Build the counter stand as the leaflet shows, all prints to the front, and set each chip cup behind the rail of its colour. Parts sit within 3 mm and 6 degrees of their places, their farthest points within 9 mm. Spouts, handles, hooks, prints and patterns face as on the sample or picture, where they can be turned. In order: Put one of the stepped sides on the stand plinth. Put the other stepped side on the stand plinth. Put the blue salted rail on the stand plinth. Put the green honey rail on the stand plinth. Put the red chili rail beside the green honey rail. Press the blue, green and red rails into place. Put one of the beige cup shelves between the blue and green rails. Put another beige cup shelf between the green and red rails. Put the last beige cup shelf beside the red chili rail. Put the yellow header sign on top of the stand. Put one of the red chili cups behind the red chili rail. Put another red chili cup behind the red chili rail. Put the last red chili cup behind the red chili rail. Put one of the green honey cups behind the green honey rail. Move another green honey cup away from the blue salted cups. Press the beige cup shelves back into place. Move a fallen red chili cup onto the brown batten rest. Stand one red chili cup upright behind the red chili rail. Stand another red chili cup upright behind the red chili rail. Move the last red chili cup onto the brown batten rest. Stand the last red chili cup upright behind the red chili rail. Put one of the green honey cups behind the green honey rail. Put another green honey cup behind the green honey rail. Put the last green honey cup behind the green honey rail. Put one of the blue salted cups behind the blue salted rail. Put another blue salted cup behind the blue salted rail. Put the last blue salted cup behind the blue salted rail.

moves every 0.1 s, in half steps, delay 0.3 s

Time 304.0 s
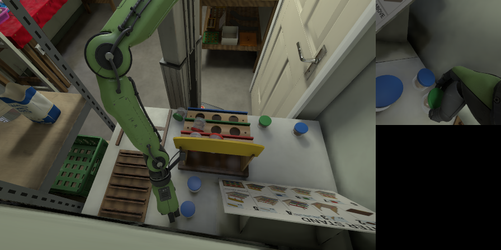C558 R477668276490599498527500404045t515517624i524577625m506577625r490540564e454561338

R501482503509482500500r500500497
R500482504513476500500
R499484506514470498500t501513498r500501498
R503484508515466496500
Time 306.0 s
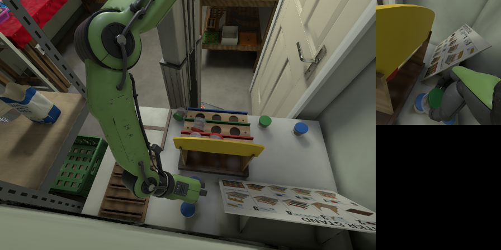C558 R497647288500597523597505478044t515516624i523576625m506576625r490542556e466542323

R599462510494470488500
R603462507491476491500
R604464506488480492500
R603466507486486493500
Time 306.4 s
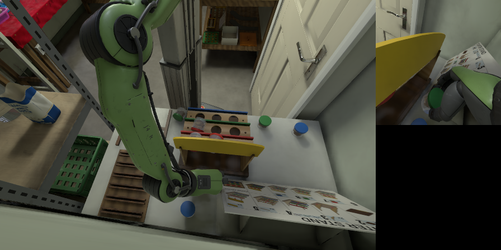C558 R514640291503598522600497503044t515516624i523576625m506576625r490542556e474537318

R602466509485490495500
R603466516484494497500
R601468524484498497500
R594472536484502497500
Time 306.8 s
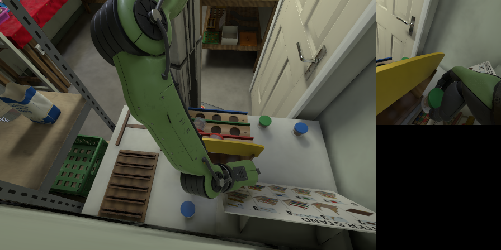C558 R536632292505599514598493516044t515516624i523576625m506576625r490542556e483531314

R583474544485506495500
R565480554489510495500
R547486558491514496500
R529496565495518497500
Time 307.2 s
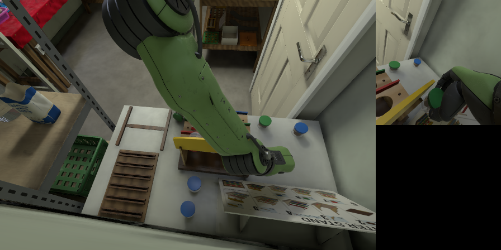C558 R556626297506600502598494518044t515516624i523576625m506576625r490542556e489524312

R514504569497520496500
R498510572500522496500
R485512573500524496500
R472516573501526498500
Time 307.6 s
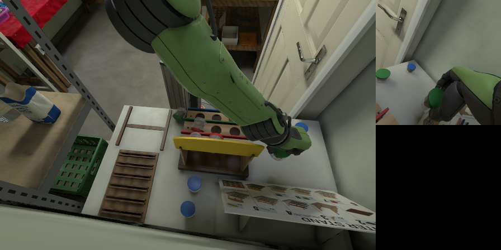C558 R565624309508600496599492508044t515516624i523576625m506576625r490542556e488524313

R462520570502530501500
R451524565503532504500
R441526558502534505500
R436530545501536507500
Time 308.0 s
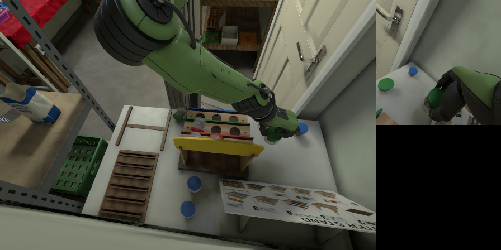C558 R561627325509599494599490490044t515516624i523576625m506576625r490542556e478534316

R435530533499536511500
R441532521497534512500
R452530512497530512500
R466524506497522510500
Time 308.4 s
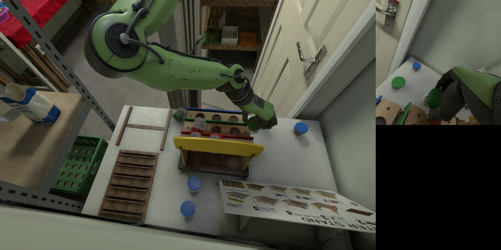C558 R549633335504600494593494465044t515516624i523576625m506576625r490542556e461551328

R479514503499514506500t500512498i500494499r500501500
R490506502500508504500
R497502501
hold
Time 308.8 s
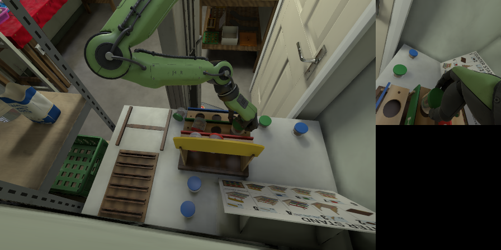C558 R539638338495600492585500448044t515516624i523576625m506576625r490542556e453563340

hold
hold
R500492500
R504484502
R514472502499500497500
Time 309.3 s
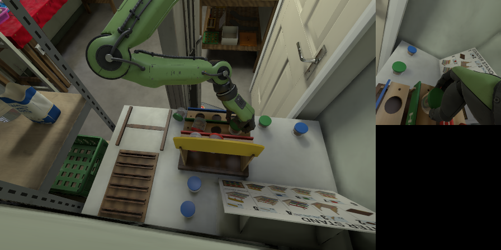C558 R539639338494599492584501446044t515516624i524575625m506576625r490543556e453563341

R530466503500502491500
R551468500497504483500
R566476496496508476500
R568494488495512478500
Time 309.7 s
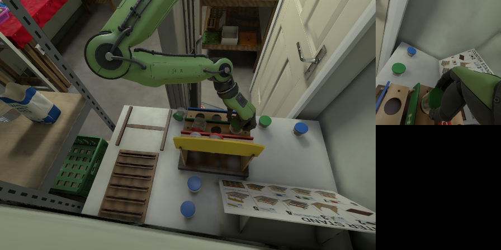C558 R541635338495600492584500446044t515516624i524575625m506576625r490543556e455560337

R566510478494514484500
R568528469494514490500
R572540461495512497500
R574550456497510501500
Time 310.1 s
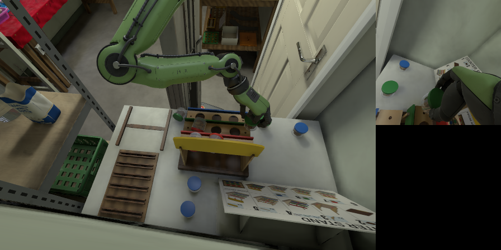C558 R553632336509599489579486440044t515516624i524575625m506576625r490543556e457581352

R575552454500508504500t502512498
R576554452501506507500
R575556454503504508500
R572556457503500508500
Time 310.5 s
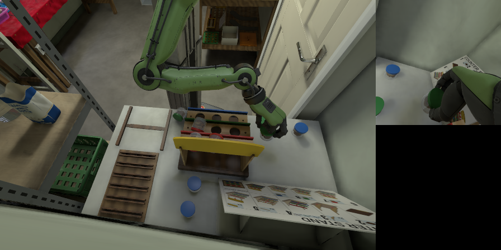C558 R568641328509599486574484434044t515516624i524575625m506576625r490543556e475602366

R566556461504498511500
R557556465505498513500
R547552472505498513500
R531540482504498511500
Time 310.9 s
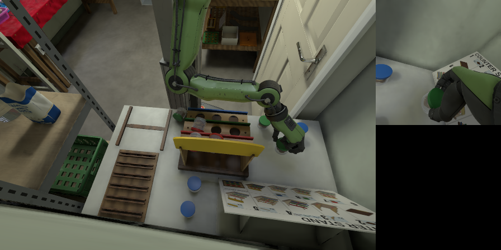C558 R584653320502599487573490433044t516516624i524575625m506576625r490543556e498610368

R516526490503500508500
R504512495
R501504498500500500500
R500500500
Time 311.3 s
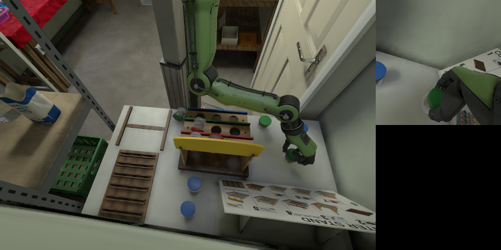C558 R592663315494599491575499434044t516516624i524575625m506576625r490543556e511611367

hold
hold
R500506500
R501512503
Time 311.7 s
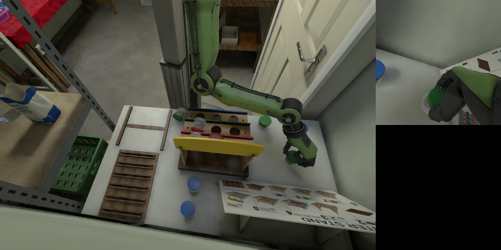C558 R592664314493599491575500434044t516516624i524575625m506576625r490543556e511611367

R501516503502500501500
R502514501
R502514501
R500512500
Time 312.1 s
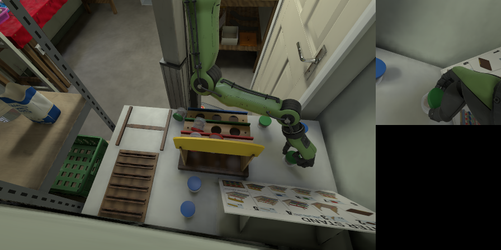C558 R592666315493599492575500434044t516516624i524575625m506576625r490543556e512611367

R500508500
hold
hold
hold
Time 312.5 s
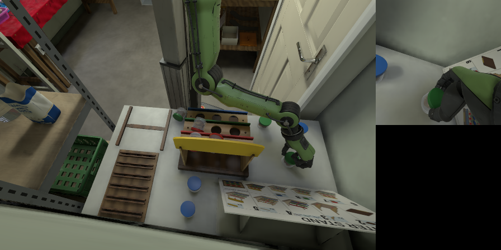C558 R593668314493599492575500434044t516516624i524575625m506576625r490543556e513611368

hold
Rt500506500i499497500m500497500
Rt499500500i500499500m500499500
Rt500499500i500501500m500501500
Rt500498500i500503500m500503500
Rt500497500i500504500m500504500
Rt500496500i500505500m500505500r500499502
Rt500498500r500498506
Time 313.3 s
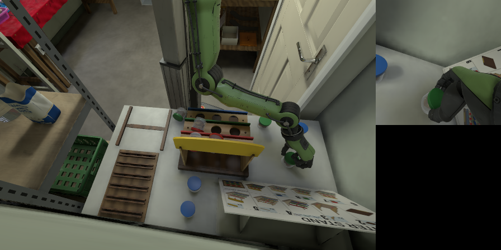C558 R593668315493599492575500434047t515514624i524577625m506577626r490543556e513611368

Rr500497507
Rr500498506
Rr500500504
R500492500r500500503
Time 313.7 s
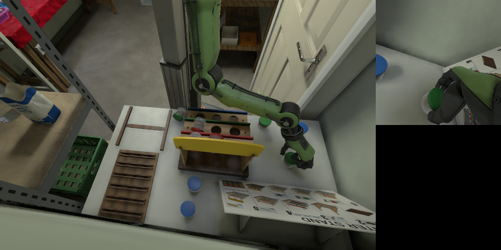C558 R593668315493599492575500434056t515511624i524582625m506582626r490541560e513611368

R500480500
R500464504496498498500
R501448512493492497500
R504430524489486495500
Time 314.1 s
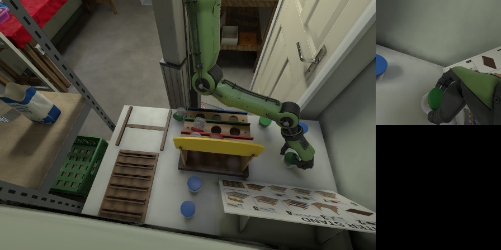C558 R593667314493599492575500434056t515511624i524582625m506582626r490540565e512611367

R509418537486480491500
R514412549486478489500
R519412558486478487500
R523418558487478485500
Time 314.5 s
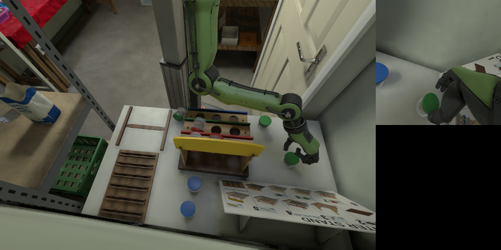C558 R593655317497599486579494439056t515511624i524582625m506582626r490540566e507611369

R525428554488480488500
R523442544492484489500
R517460533495490493500
R510478520497494496500
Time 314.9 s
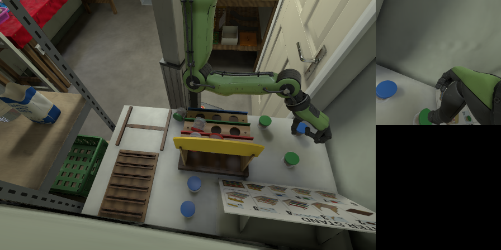C558 R598637328509597476587480454056t515511624i524582625m506582626r490540566e505613375

hold
hold
hold
hold
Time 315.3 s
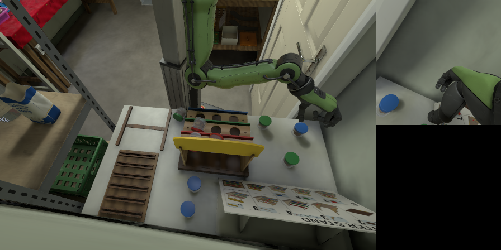C558 R601630334515595474589475461056t515511624i524582625m506582626r490540566e506614379

hold
B494500497
B484500492
B472500484
B461501475
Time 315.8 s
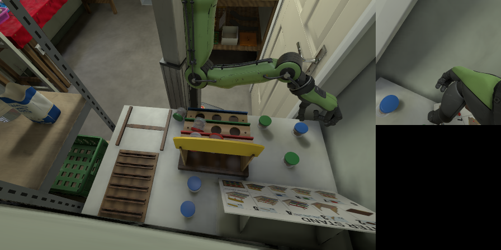C558 R601630334515595474589475461056t515511624i524582625m506582626r490540566e506614379

B451502469
B442502466
B437503465
R499498502 B433503463
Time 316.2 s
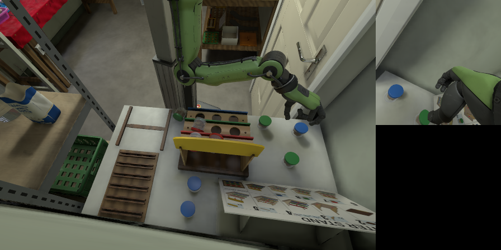C558 R582630337514595473587475456056t515511624i524582625m506582626r490540566e490614386

B431503463
R497498501 B431503465
B434503465
B438503468
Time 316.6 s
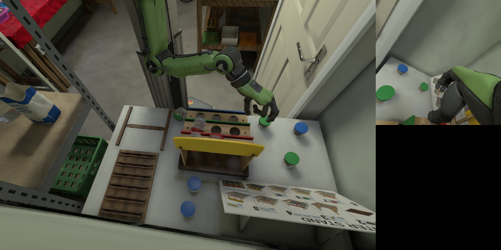C558 R547630343511595472582475448056t515511624i524582625m506582626r490540566e460614402

B445503473
B453502478
B463502484
R507502497 B474501489
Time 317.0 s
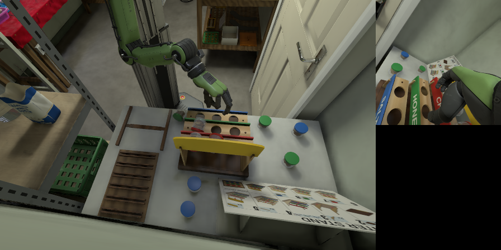C558 R514630353508595471576475440056t515511624i524582625m506582626r490540566e434614419

B486501495
hold
hold
hold
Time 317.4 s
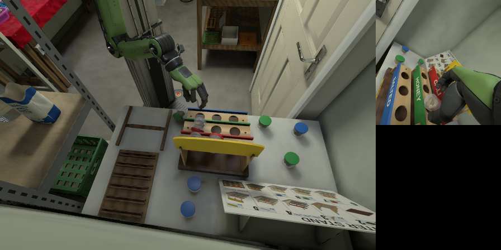C558 R500629359508595470574475438056t515511624i524582625m506582626r490540566e423614428

hold
hold
hold
hold
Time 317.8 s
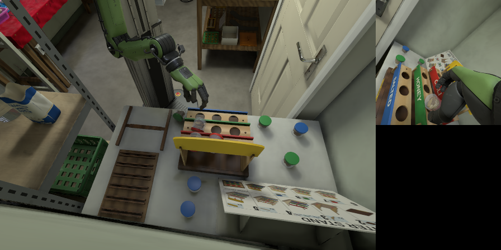C558 R501630358507595471574475438056t515511624i524582625m506582626r490540566e423614428

hold
R510510504502498502500 B500500500
R519520507505496505500
R539538510509492510500
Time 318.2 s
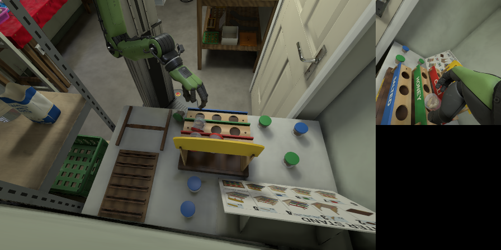C558 R501630358507595471574475438056t515511624i524582625m506582626r490540566e423614428

R555552511512488512500
R571562512514486514500
R578564509514484514500
R569558499514488512500
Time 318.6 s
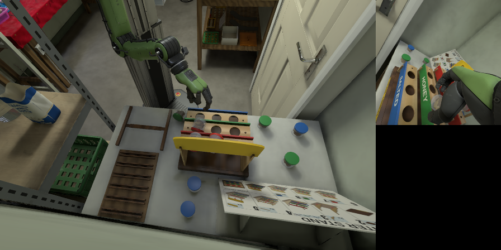C558 R508637361503597476579483440056t515511624i524582625m506582626r490540566e432614429

R554546493511492510500
R534532489507496507500
R517522493505498505500
R507512497
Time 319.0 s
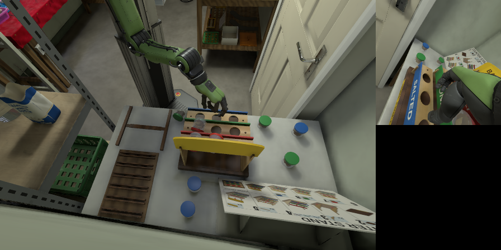C558 R521649361495599486585497447056t515511624i524582625m506582626r490540566e448612426

hold
R500500502500500500500
R500498500
hold
